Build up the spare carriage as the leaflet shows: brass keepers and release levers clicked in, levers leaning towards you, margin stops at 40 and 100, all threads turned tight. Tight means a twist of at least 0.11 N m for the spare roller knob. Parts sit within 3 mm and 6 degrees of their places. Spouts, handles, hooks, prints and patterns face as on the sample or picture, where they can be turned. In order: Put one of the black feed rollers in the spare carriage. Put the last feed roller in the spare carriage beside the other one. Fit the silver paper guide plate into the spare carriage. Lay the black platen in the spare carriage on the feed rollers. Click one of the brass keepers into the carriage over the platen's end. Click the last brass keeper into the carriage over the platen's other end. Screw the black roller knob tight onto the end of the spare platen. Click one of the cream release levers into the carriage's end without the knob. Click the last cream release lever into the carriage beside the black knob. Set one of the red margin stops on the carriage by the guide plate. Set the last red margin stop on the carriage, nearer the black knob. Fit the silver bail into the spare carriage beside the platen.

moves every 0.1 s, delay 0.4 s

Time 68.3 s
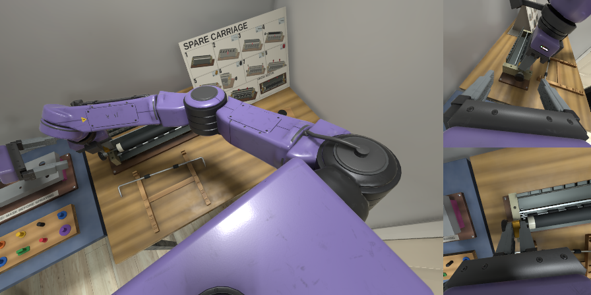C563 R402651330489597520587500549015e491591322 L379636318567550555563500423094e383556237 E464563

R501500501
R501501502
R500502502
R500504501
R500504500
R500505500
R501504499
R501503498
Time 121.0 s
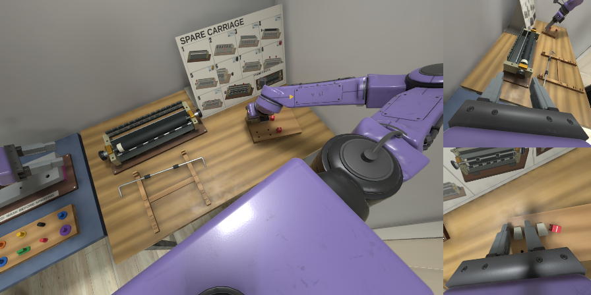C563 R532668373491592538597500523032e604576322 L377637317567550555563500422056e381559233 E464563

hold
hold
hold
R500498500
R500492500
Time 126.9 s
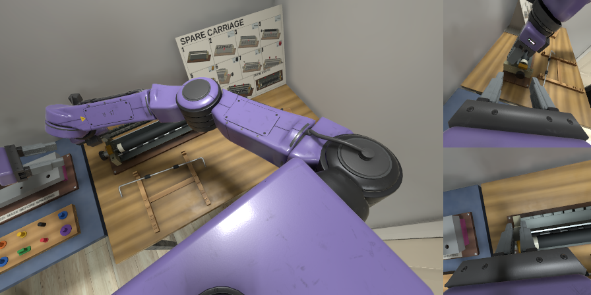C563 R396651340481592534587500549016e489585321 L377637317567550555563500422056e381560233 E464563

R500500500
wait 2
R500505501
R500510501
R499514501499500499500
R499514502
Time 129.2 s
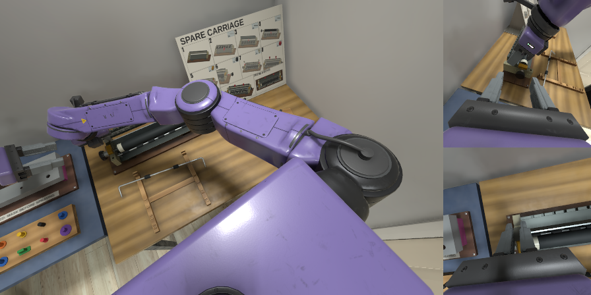C563 R396653340481592534587500549016e489586320 L377637317567550555563500422056e381560233 E464563

R500496500
hold
R500498500
R500504501
R500510501
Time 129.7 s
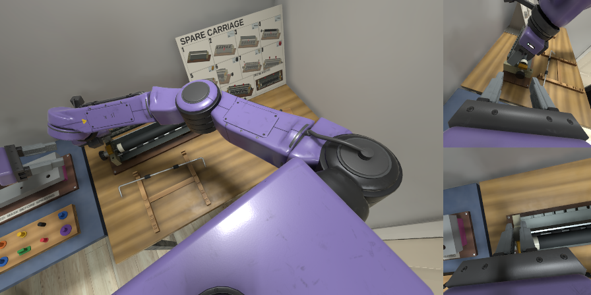C563 R396653340481592534587500549016e489586320 L377637317567550555563500422056e381560233 E464563

R499515502499500500500
R499515502
R499516502499500499500
hold
hold
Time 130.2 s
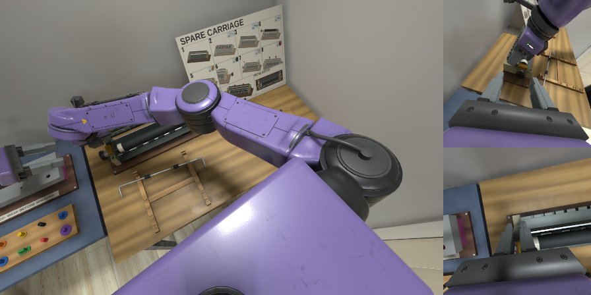C563 R396654340481592534587500549016e489586320 L377637317567550555563500422056e381560234 E464563

hold
hold
hold
R499507502500500500500
R500500501
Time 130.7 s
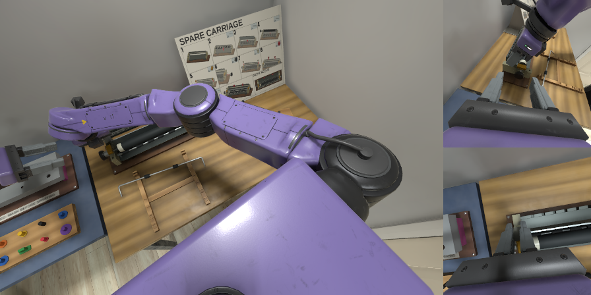C563 R395654341481592534587500549016e487587320 L377637318567550555563501422056e380560235 E464563

R500499500
hold
R500499500501500501500
hold
hold
hold
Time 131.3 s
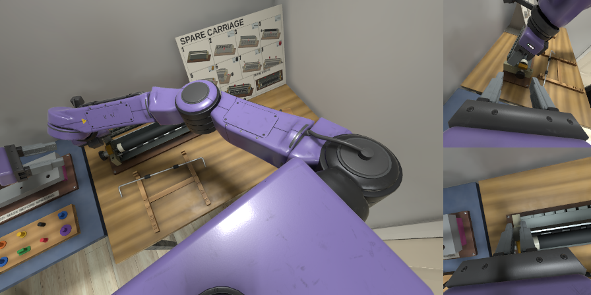C563 R397654339482593533587500549016e489586320 L377637317567550555563500422056e381560233 E464563

R500497500
R500495500
hold
R500498500
R500505501
R500512502499501499500
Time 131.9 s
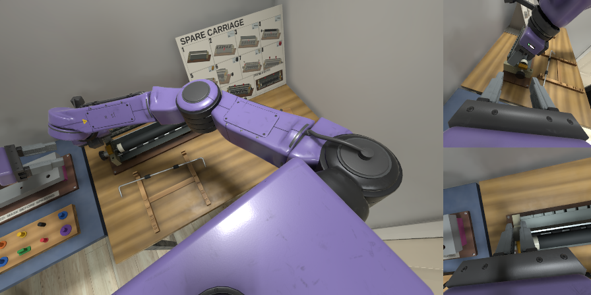C563 R397653340481592534587500549016e489586321 L377637317567550555563500422056e381560233 E464563

R499516502
R499517502499500499500
hold
R499517502
R499517503
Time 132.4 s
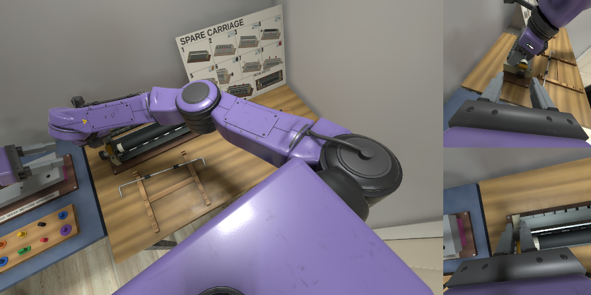C563 R396654340482592534587500549016e489586320 L377637317567550555563500422056e381560234 E464563

hold
hold
R499508502500500500500
R500501501e505502507
R500499500501500500500
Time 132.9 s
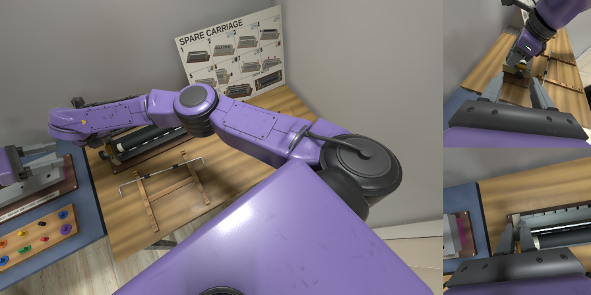C563 R395654341482592533587500549016e487587320 L377637318567550555563501422056e379560235 E464563

hold
R500500500501501501500
hold
hold
hold
R499497501
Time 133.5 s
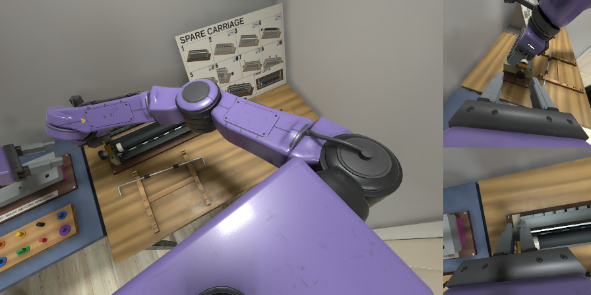C563 R397653339482592534587499549016e489586320 L377636317567550555563500422056e381559233 E464563

R499495501
R499494502
R499497501
R499502502
R499507503
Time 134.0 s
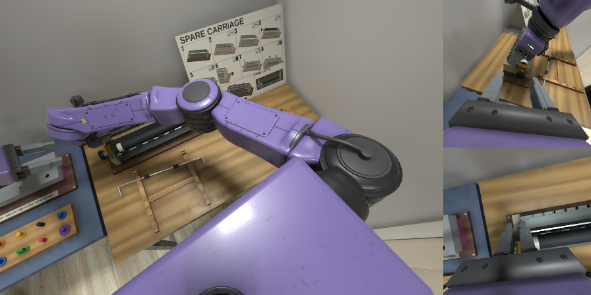C563 R397653340482592534588500548016e489586321 L377636317567550555563500422056e381559233 E464563

R498511504
R498514504
R498515504501500501500
R497518505
hold
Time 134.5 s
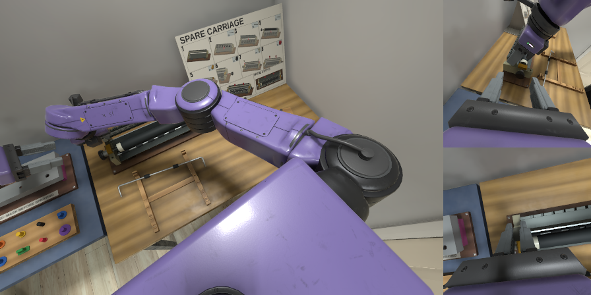C563 R396652340481592534588500548016e489586320 L377636317567550555563500422056e381559233 E464563

hold
hold
hold
hold
R499509503
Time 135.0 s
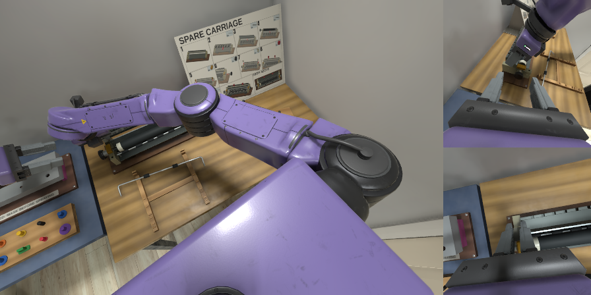C563 R394653342480592535588500548016e486587320 L376636318567550555563501422056e379559235 E464563

R500501500499500499500
R500499500
hold
hold
hold
hold
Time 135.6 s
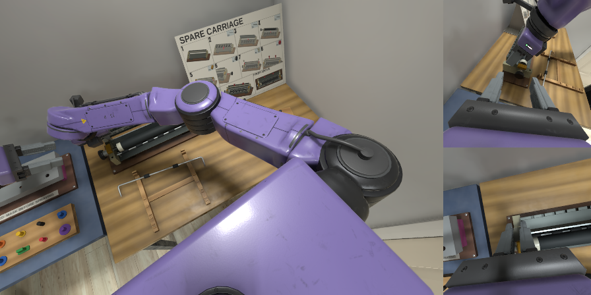C563 R396653340481592535588500548016e488586320 L377636317567550555563500422056e380559233 E464563

hold
hold
hold
R500496500
R500494500
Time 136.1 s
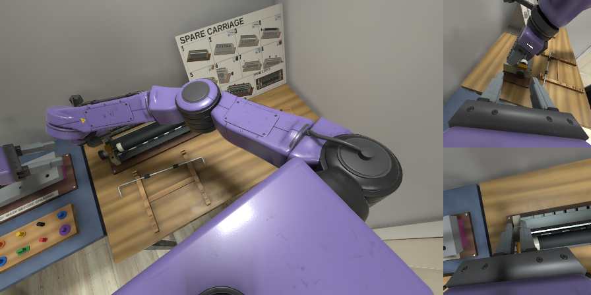C563 R396652340481592534588500548016e489586320 L377636317567550555563500422056e381559233 E464563

R500494500
hold
R500503501
R499508502
R499514503
R499516503
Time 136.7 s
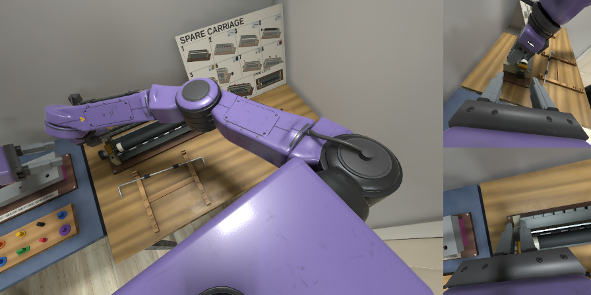C563 R396651340481592534588500548016e489585321 L377636317567550555563500422056e381559233 E464563

R498517504
R498520505
R498521505
hold
hold
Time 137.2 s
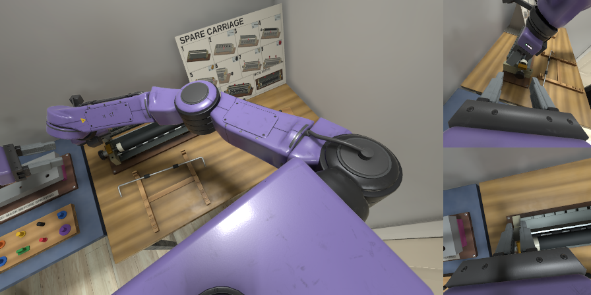C563 R395653341481592534587500548016e488586320 L377636318567550555563500422056e380559234 E464563

R497520506
hold
hold
hold
R499511503
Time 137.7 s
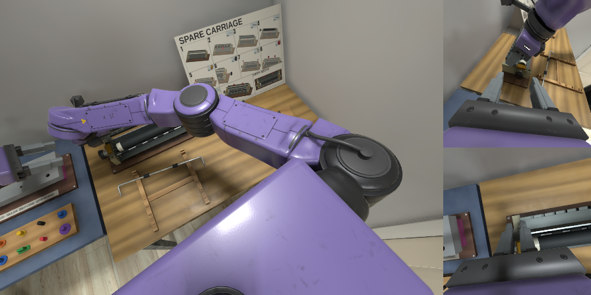C563 R395653342481592534587500549016e486587320 L377636318567550555563501422056e379559235 E464563

R500504501
R500501500
R500500500
R500499500
hold
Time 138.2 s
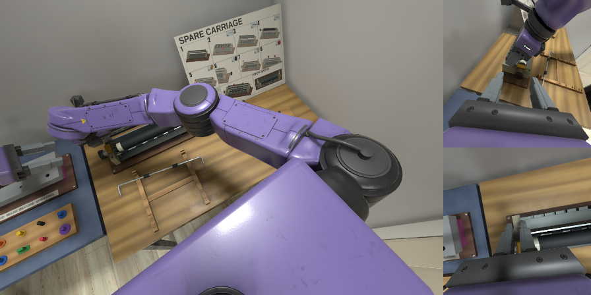C563 R395653341481592534587500548016e487587320 L377636318567550555563501422056e379559234 E464563

hold
hold
R500499500500500500512
R500500500
hold
hold
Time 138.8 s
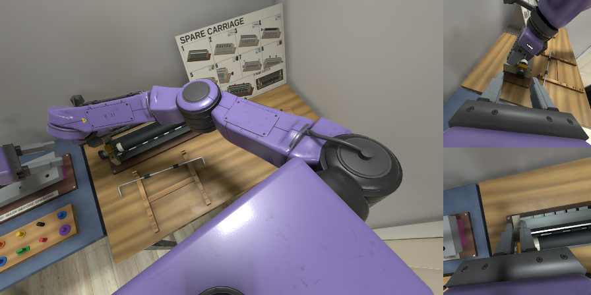C563 R396653340481592534588500548016e489586321 L377636317567550555563500422056e381559233 E464563

hold
hold
hold
hold
R500492500
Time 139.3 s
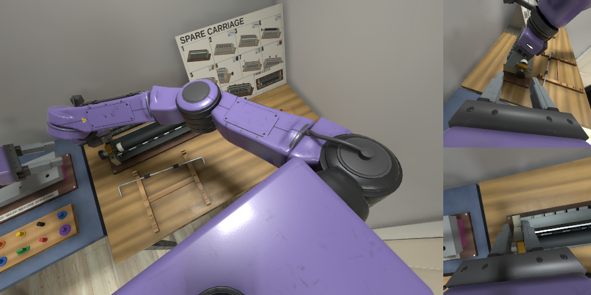C563 R396653340481592534588500548028e489586321 L377636317567550555563500422056e381559233 E464563

R502484500
R511476501
R523474503500500500497
R541477506
R558480510
R567485510500502499500
